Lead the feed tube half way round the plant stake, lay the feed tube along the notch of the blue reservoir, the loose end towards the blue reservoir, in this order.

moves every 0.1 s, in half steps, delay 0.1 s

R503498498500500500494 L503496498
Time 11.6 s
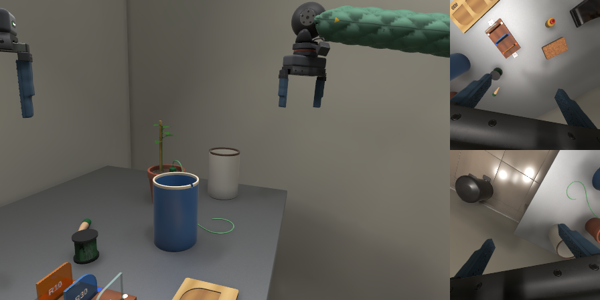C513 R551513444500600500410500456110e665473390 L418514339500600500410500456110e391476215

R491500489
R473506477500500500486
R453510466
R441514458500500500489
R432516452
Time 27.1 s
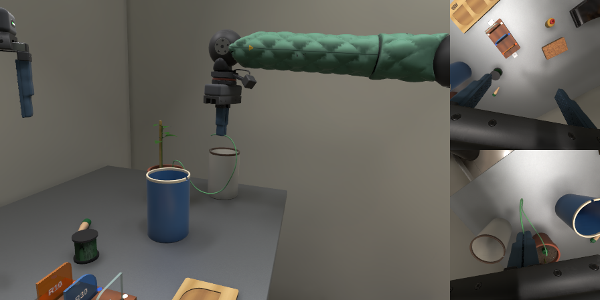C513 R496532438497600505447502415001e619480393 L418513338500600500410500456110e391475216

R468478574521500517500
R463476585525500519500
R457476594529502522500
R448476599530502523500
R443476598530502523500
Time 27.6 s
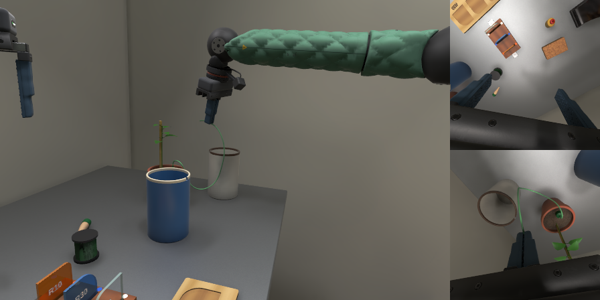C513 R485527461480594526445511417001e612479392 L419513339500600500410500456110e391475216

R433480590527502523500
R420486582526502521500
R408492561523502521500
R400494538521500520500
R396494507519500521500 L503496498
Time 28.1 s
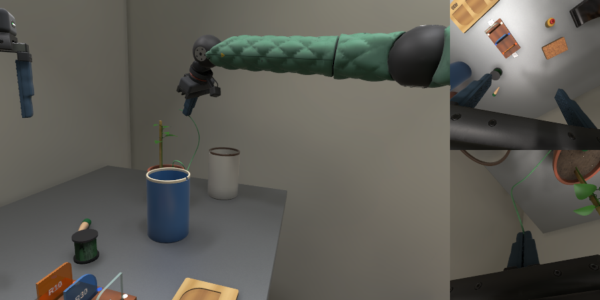C513 R462524480465582544441517421001e591482387 L418514339500600500410500456110e391475216

R396494478516500521500
R404494456511500519500
R405496441507498517500
R416496428501498512500 L504496499
R424496418496498505500
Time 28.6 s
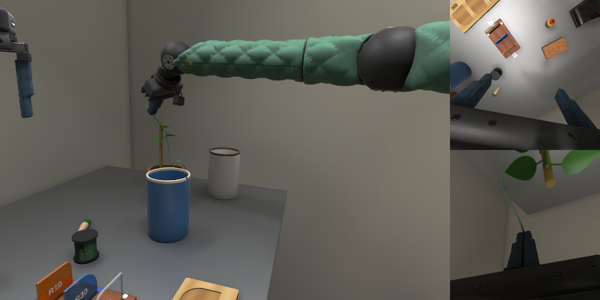C513 R436524469453573550439514422001e575484381 L418513338500600500410500456110e391475216

R437496410493500500500
R450496399488500496500
R467496392483500489500
R486496392483500485500
R511498390482502483500
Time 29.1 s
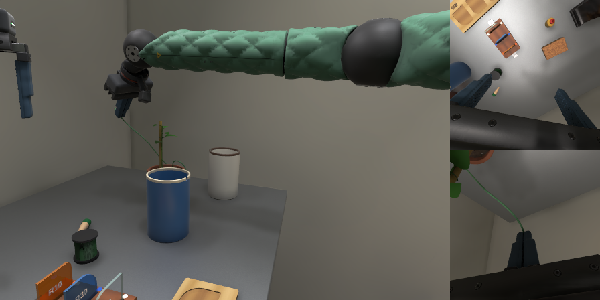C513 R423525443458581541440509421001e568481377 L418514339500600500410500456110e391475216

R538498395482502483500
R568504407481502482500
R588510422479500480500
R602516447479502480500
R609520466481502482500
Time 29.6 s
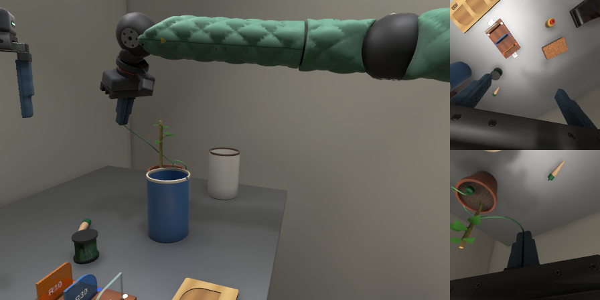C513 R440527421472592528439506421001e582478384 L419513339500600500410500456110e391475216

R614524480481502482500
R613526490481502482500
R615528496481502482500
R617530499482500483500
R615530496482500483500 L503496498
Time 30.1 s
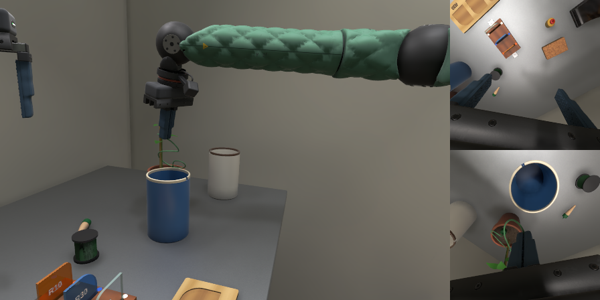C513 R469535418487598513439503421001e602481391 L418514339500600500410500456110e391475216

R613530485482502483500
R593530462484502484500
R571530441487502487500
R531528427492502491500
R497528427
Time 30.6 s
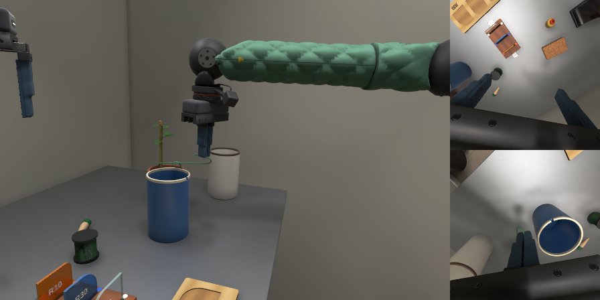C513 R489544404499600501438500422001e616486393 L419513338500600500410500456110e391476215

R470528443
R460526469
R457518490
R463508503
R472500509
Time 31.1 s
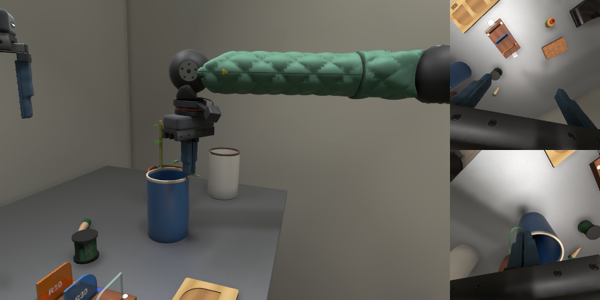C513 R479550399500600500437500422001e606489391 L418514339500600500410500456110e391476216

R482498509500502500500
R493498504 L504494499
L504496499
hold
R503496501
hold
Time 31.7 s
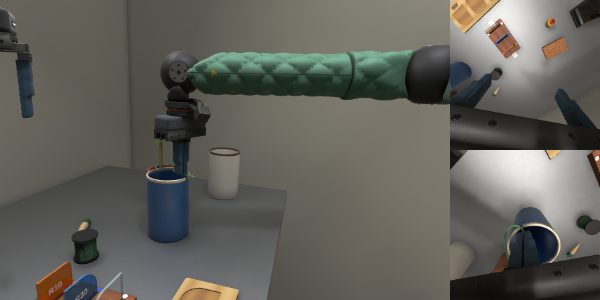C513 R476550401500600500437500423001e603489391 L419513339500600500410500456110e391475216

R502498499
R500502500 L503496498
R501504502
R503504501
R504504499
R503504498
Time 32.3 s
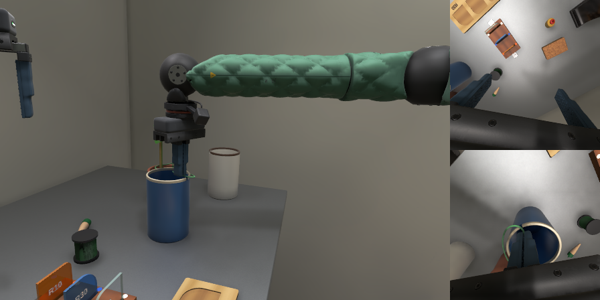C513 R476552401500600500437500423001e603490390 L419513338500600500410500456110e391476216

hold
hold
hold
hold
hold
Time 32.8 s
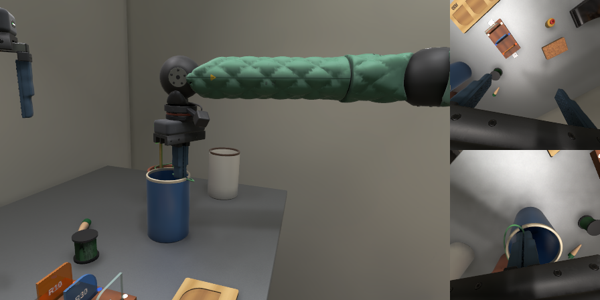C513 R476552401500600500437500423001e603490390 L419513338500600500410500456110e391476216

hold
hold
hold
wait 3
R503500501
R498504501
